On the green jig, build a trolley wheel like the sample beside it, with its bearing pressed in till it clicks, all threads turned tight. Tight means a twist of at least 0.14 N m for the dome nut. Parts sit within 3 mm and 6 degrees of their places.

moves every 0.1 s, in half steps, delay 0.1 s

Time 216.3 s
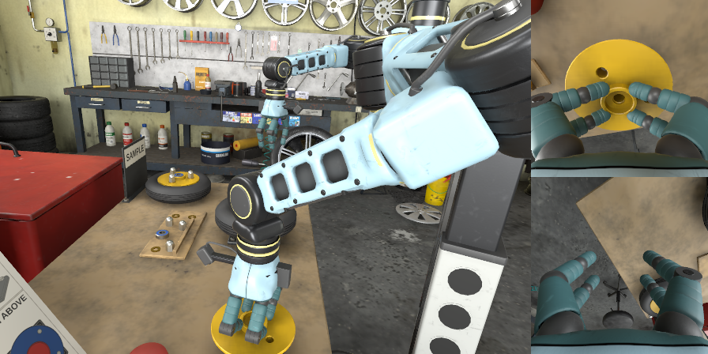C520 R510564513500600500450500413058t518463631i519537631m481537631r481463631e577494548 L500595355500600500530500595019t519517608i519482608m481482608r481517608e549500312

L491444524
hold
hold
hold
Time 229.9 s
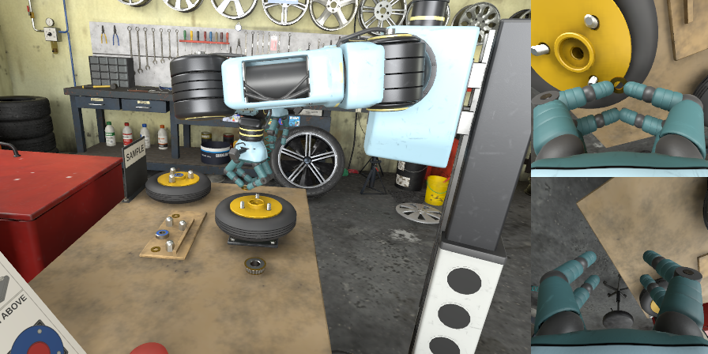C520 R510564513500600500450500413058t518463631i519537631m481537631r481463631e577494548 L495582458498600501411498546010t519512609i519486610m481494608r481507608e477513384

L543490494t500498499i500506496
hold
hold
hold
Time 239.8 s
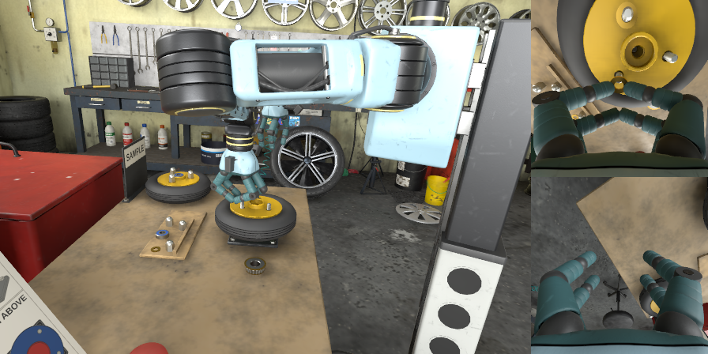C520 R510564513500600500450500413058t518463631i519537631m481537631r481463631e577494548 L488583434501600499589499454009t519512609i519487609m481494608r481506608e479507360

L502522499
L502520499
L502520499
hold
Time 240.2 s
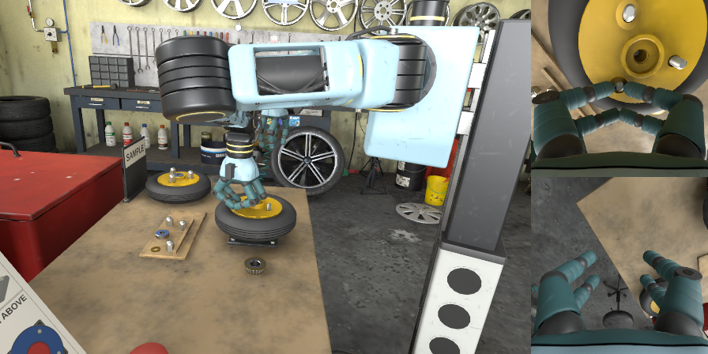C520 R510564513500600500450500413058t518463631i519537631m481537631r481463631e577494548 L489587434501600499589499454009t519512609i519487609m481494608r481506608e479509362

hold
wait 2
Lt500499500i500503498m500501500r500499500
Lt500501500i500501500m500499500r500499500
Lt500502500i500498500m500498500r500502500
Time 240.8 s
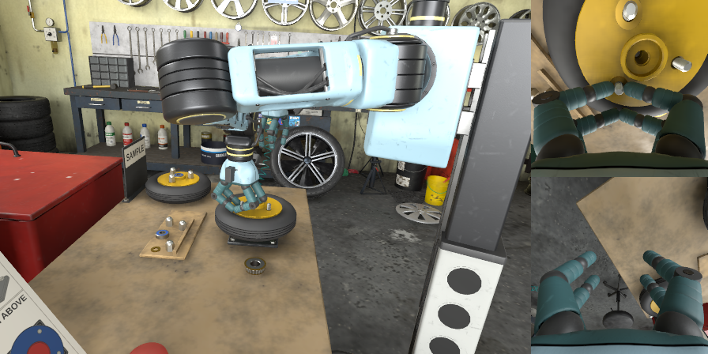C520 R510564513500600500450500413058t518463631i519537631m481537631r481463631e577494548 L489588434501600500589499454009t519512609i519487609m481494608r481506608e479510362

Lt500504500i500495500m500496500r500504500
Lt500506500i500493500m500490500r500510500
Li500496500r500510501
Lm500493501
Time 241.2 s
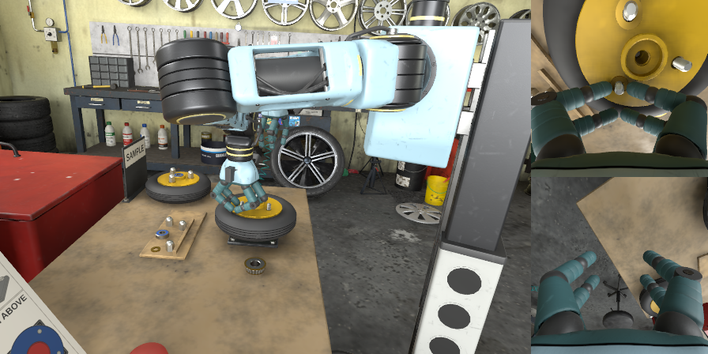C520 R510564513500600500450500413058t518463631i519537631m481537631r481463631e577494548 L489588434501600499589499454017t519516609i519483609m481489608r481510608e479510362

Lm500496501
L499492498500496500500
L496476495500490500500r500501500
L476466491500474500500
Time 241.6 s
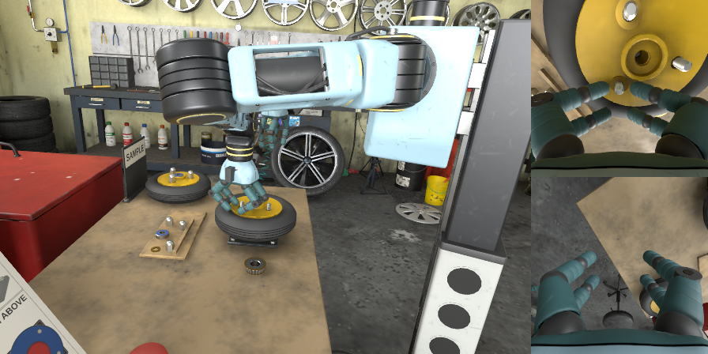C520 R510564513500600500450500413058t518463631i519537631m481537631r481463631e577494548 L488588434501600499589499455021t519519609i519481609m481482609r481518609e479509361

L446466483500450500500
L412474472500424500500
L384484463500404500500
L368492457501390502500e510496474
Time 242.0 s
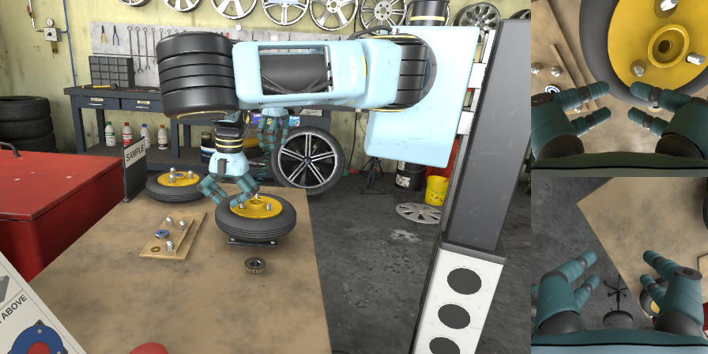C520 R510564513500600500450500413058t518463631i519537631m481537631r481463631e577494548 L481583431501600500598499478021t519519609i519481609m481482609r481518609e480508357

L360500454501384502500e505494487
L361516455501382502500
L366536457499384503500
L387558464499390503500
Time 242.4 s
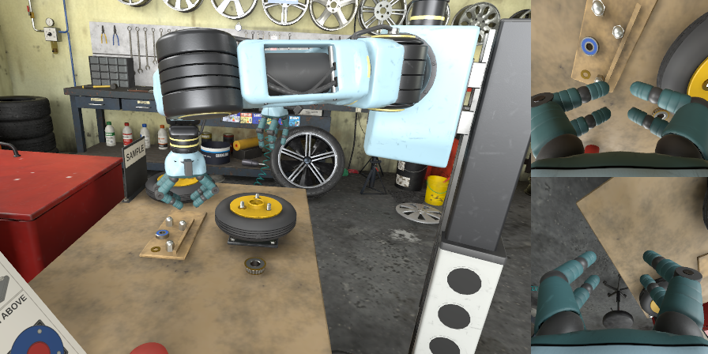C520 R510564513500600500450500413058t518463631i519537631m481537631r481463631e577494548 L457583424501600500590499543021t519519609i519481609m481482609r481518609e482507354

L417574472499402503500
L450578481499420503500
L476568491499440503500
L492548497499462503500
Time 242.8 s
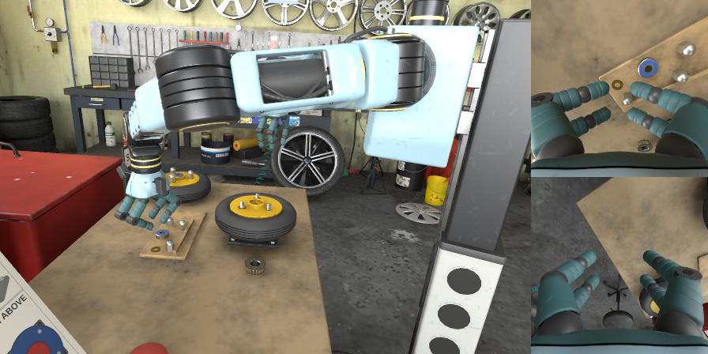C520 R510564513500600500450500413058t518463631i519537631m481537631r481463631e577494548 L441594419501600500550499586021t519519609i519481609m481482609r481518609e480512358

L500526500
L503510501501494502500
hold
L502500499501500502500
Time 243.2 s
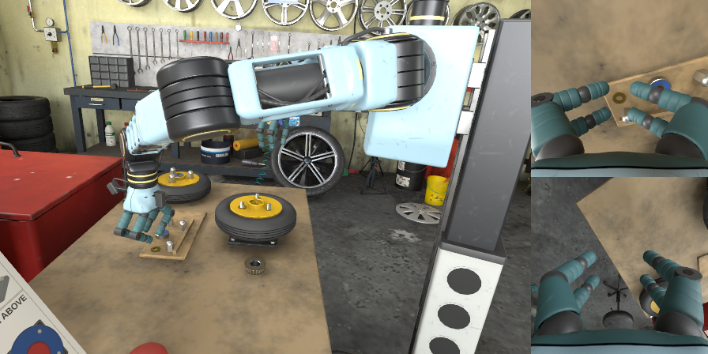C520 R510564513500600500450500413058t518463631i519537631m481537631r481463631e577494548 L440600418501600500535500594021t519519609i519481609m481482609r481518609e480515360

hold
L502500499
L502510499
L502520499
